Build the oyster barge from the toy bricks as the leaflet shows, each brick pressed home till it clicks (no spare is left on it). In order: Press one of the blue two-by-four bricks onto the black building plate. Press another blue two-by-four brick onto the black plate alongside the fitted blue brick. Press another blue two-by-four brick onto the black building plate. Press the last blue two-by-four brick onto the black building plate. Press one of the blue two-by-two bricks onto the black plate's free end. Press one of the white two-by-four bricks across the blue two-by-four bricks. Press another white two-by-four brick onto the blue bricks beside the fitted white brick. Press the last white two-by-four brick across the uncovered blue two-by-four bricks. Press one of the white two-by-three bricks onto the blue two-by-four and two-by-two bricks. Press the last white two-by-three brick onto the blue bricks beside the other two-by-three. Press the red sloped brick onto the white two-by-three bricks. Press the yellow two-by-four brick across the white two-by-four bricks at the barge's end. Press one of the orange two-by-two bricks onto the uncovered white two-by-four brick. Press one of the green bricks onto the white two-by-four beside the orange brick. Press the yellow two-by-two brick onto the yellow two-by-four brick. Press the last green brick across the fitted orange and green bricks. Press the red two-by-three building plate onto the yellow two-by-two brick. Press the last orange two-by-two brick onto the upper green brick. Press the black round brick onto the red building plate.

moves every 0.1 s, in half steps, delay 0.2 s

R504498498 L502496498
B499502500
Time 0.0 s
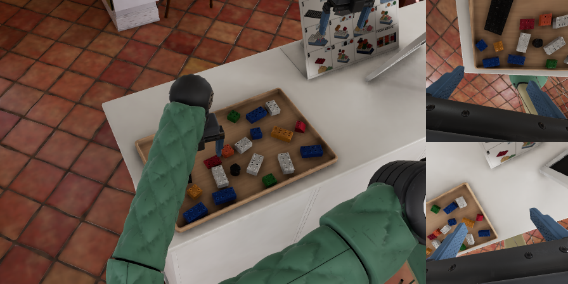C552 R596683498500600500597500526110e722642501 L492701395500600500597500526110e473673273

B498506500
R500496496 B496512500
B494519500
B492525500
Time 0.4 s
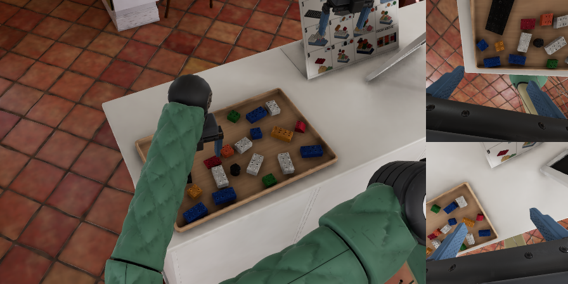C552 R595683497500600500597500526110e721642501 L491701394500600500597500526110e472673272

B490530500
B488535500
B487539500
B486542500
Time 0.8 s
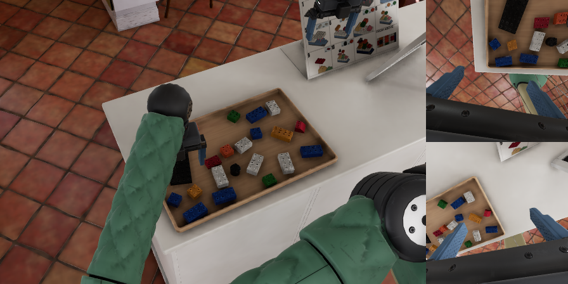C552 R584683490501600500597499526110e711642495 L480702387500600500597500526110e464673266

L506496500 B485546500
B485547500
B485547501
B484548501
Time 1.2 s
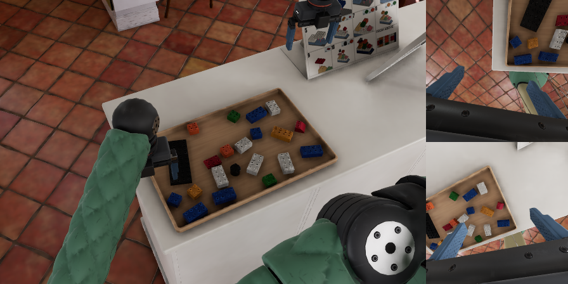C552 R568683479500600500597500526110e695642484 L464701377500600500597500526110e447673256

B485547500
B485546500
B486542500
B487539500
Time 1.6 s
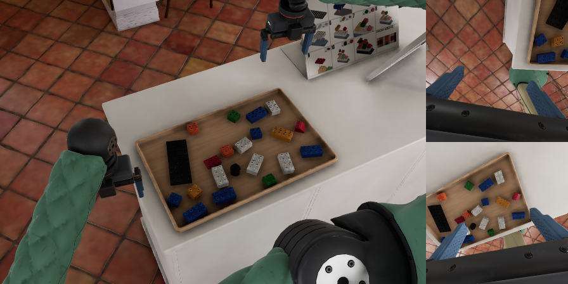C552 R551683469501600500597499526110e677642472 L448701366500600500597500526110e429673244

B489535500
B490530501
B492525500
B494519500
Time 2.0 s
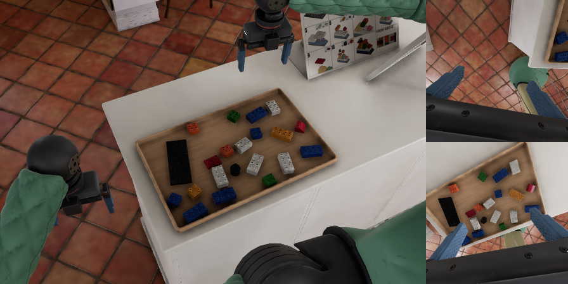C552 R535683458501600500597499526110e663642462 L431701355500600500597500526110e414672235

B496513500
B498506500
hold
hold
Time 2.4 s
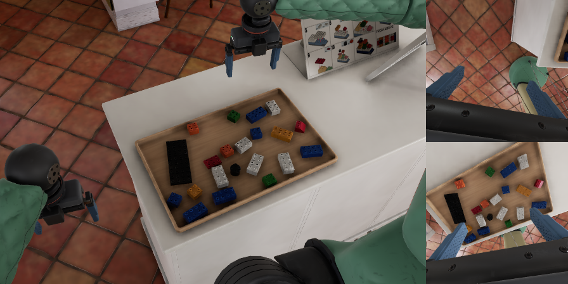C552 R528683453501600500597499526110e655642457 L425702351500600500597500526110e406672230

hold
hold
hold
hold
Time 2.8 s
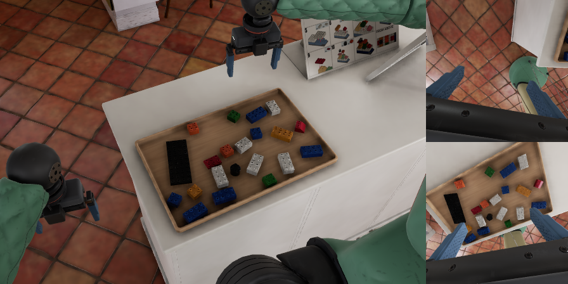C552 R529683454500600500597500526110e654642457 L426701351500600500597500526110e406672229

hold
hold
R506498498500500500465
R512506497
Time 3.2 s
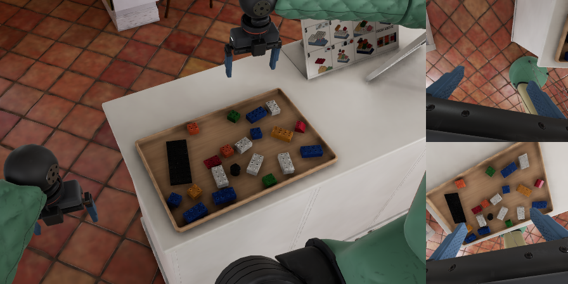C552 R528683453501600500597499526110e654642457 L425702351500600500596500526110e406673229

R520516493500502500500
R537530488
R553546483500504500500
R567556480500506500500
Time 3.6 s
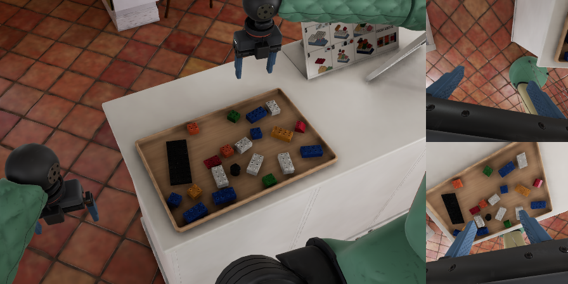C552 R531686453501600500597499525075e656643457 L425701351500600500597500526110e406673229

R575560478
R579562476500504500500
R580564474500506500500e571534480
R580564474e569530478
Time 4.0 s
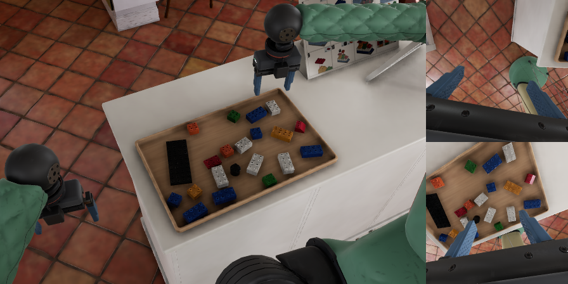C552 R543697449501600500597499523075e669650455 L425701351500600500597500526110e406673229

R579562476500504500500e572534474
R579564476500506500500e568534472
R575558478500506500500
R569564478498504500500 L502498498
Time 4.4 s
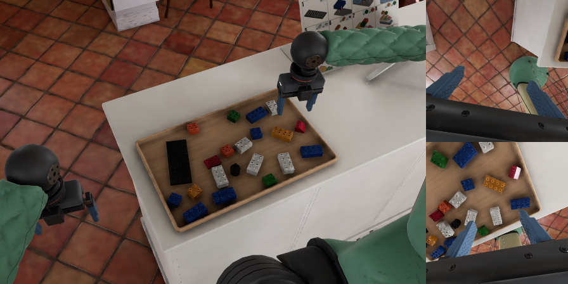C552 R562713444500600500598499519075e687658449 L425701351500600500597500526110e406673229

R561564481500504500500
R547564485500504500500
R539564488500504500500
R529560492500504500500e517522487
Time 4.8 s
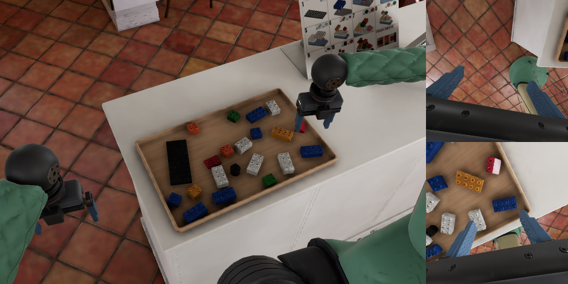C552 R576727440500600500599500515075e701664442 L425701351500600500597500526110e406673229

R518552495e506520492
R508536496500502500500
R504522498
R502510498
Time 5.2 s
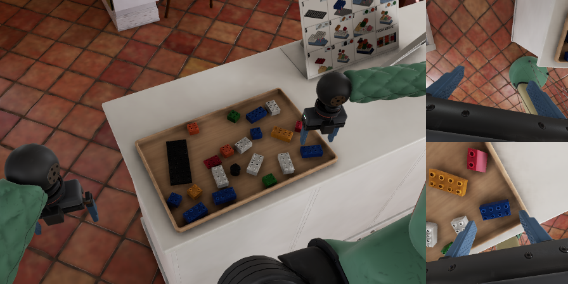C552 R581740438501600500599499513075e706669439 L425701351500600500597500526110e406673229

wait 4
R504496498
hold
R504496498
hold
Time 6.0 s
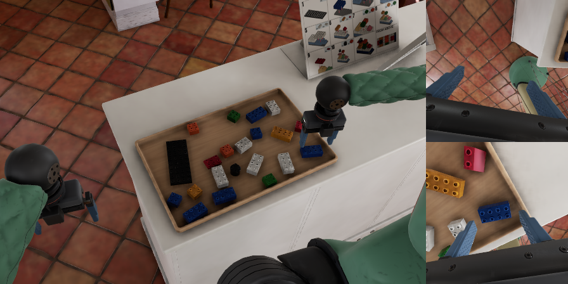C552 R581742438500600500599500512075e706671438 L425701351500600500597500526110e406673229

R502496498
hold
R502498498
R498502498
R494510498
R496522498
R500530498
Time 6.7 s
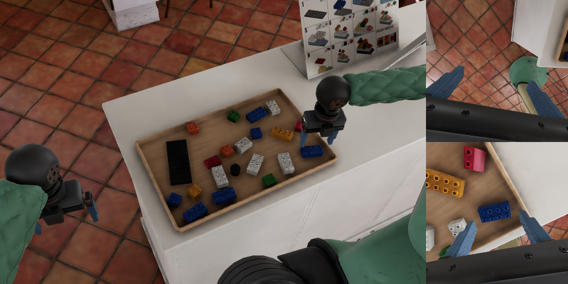C552 R581742438500600500599500513075e706671438 L425701351500600500597500526110e406673229

R502532498
R502530498
R502522498
R502512498
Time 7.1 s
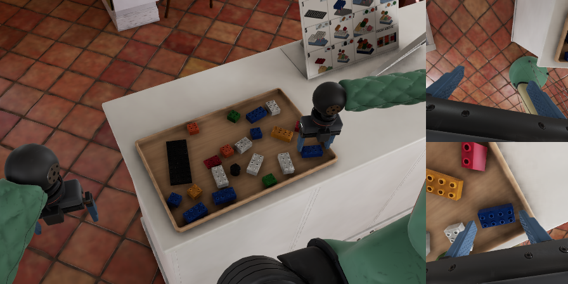C552 R580748438501600500599499512075e705675438 L425701351500600500597500526110e406673229

R502504498
hold
R502498498500500500477
hold
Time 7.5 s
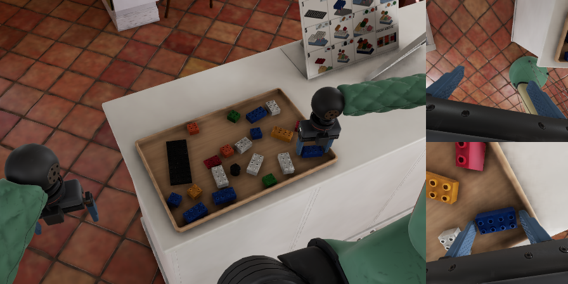C552 R580752438500600500599500512075e705676438 L425701351500600500597500526110e406673229

hold
hold
hold
hold
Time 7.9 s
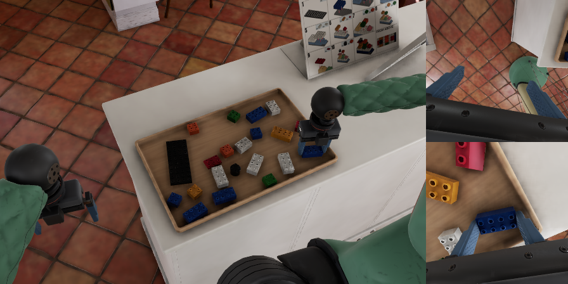C552 R580752438501600500599499512063e705677438 L425701351500600500597500526110e406673229

R502484498
R502468498e496480508
R498456498500498500500
R490452499500494500500
R468466500500484500500
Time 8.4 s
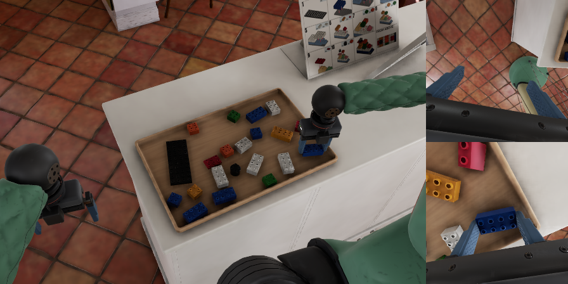C552 R580749438501600500599499512062e705675438 L425701351500600500597500526110e406673229

R444484501500472500500
R420496502500466500500
R408498501500464500500e402506541
R402498499500464502500e392498540
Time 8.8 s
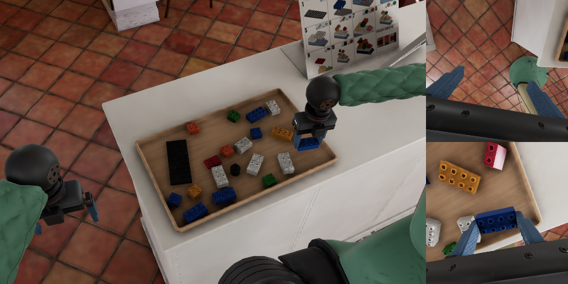C552 R575742438501600500598499521062e697672443 L425701351500600500596500526110e406673229

R402498499502464502500e394500534
R402496501502462502500e392506528
R406496501500462502500e395506522
R402496499500462502500e391502520
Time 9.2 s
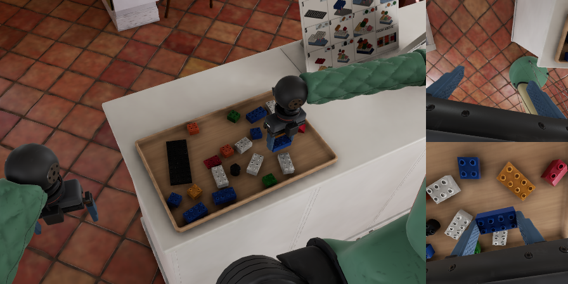C552 R554743439501600500588499547062e676672451 L425702351500600500597500526110e406673229

R404498499502464500500e393500516
R404498501502464500500e393502510
R402496501500464502500e394500506
R404496501500464502500e396498502
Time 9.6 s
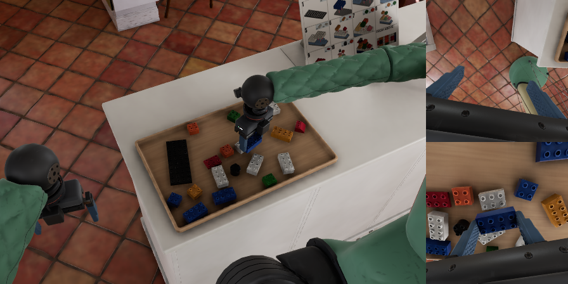C552 R530743439501600500569499572062e654672455 L425701351500600500597500526110e406673229

R406496501502464502500e398498498
R406496501502464502500e392502492
R404498499500464500500e392502488
R406500499500462500500e393502484
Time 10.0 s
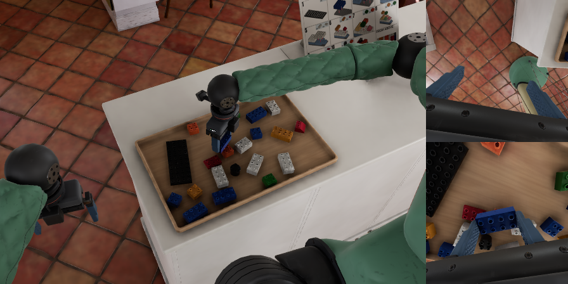C552 R508743439500600500547500588062e633671455 L425702351500600500597500526110e406673229

R410500501502462502500e401498483
R424502500502464502500
R436504498500464502500
R450506499500464502500
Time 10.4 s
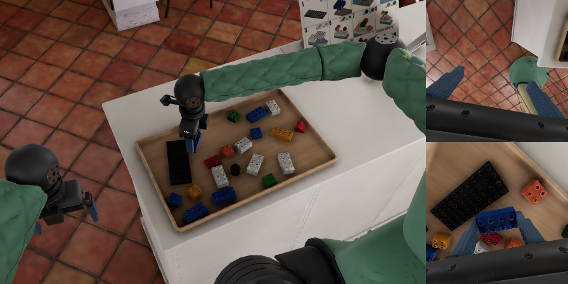C552 R487743439501600500520500598062e612670453 L425702351500600500597500526110e406672229

R462506500502466502500
R474504501502472500500
R484502499500478500500
R496504500
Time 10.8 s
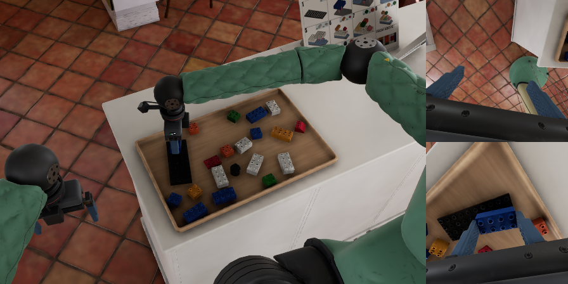C552 R474745440500600500493500600062e600671450 L425701351500600500597500526110e406672229

R502504498
hold
hold
hold
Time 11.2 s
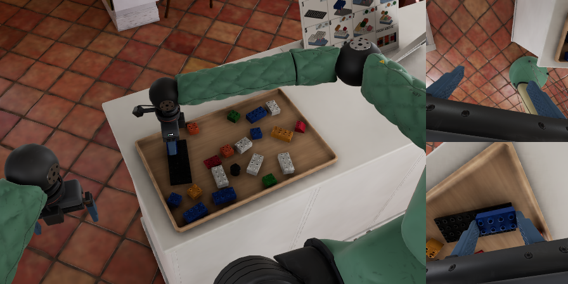C552 R472746440500600500483500599062e598672449 L425702351500600500597500526110e406672229

hold
R500506498
R500514498
R502512498
R502508498
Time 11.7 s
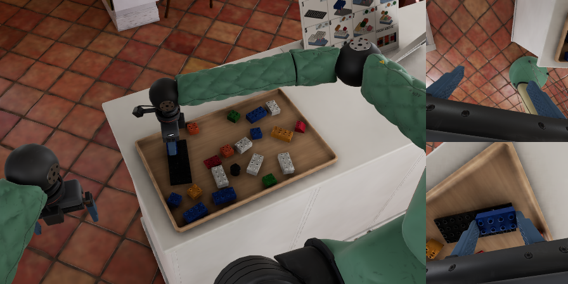C552 R472747440500600500483500599062e597672448 L425701351500600500597500526110e406672229

R502508498
R502512498e484506493
R502520498
R502526498
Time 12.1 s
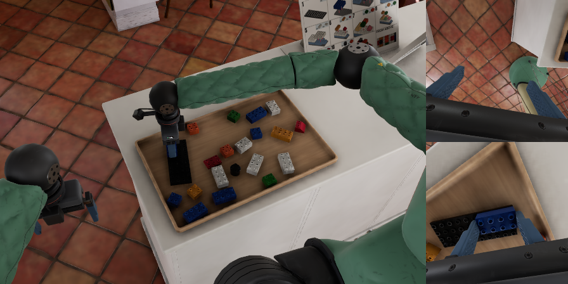C552 R472750440500600500483500599062e597674448 L425701351500600500597500526110e406672229

R504532498
R504532498
R504532498
R504528498
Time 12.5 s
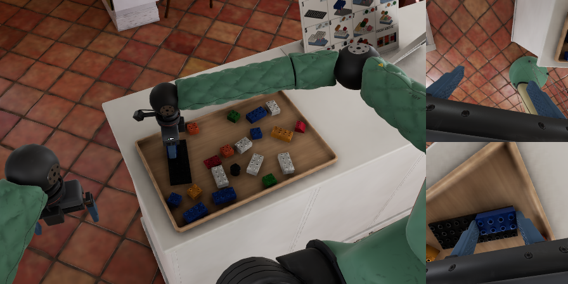C552 R472751439500600500484499599063e597674448 L425701351500600500597500526110e405672229

hold
hold
R504512498
R504500498500500500510
R504498498500500500506
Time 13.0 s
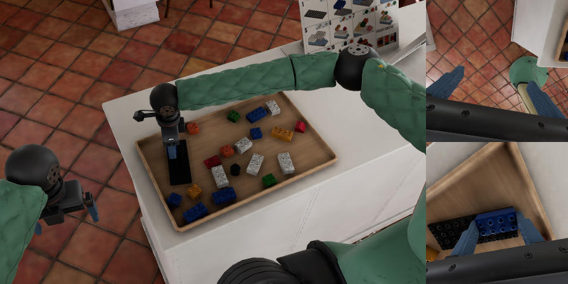C552 R472751439500600500484500599062e596674448 L425701351500600500597500526110e405672230

hold
hold
R504492496
R504480496
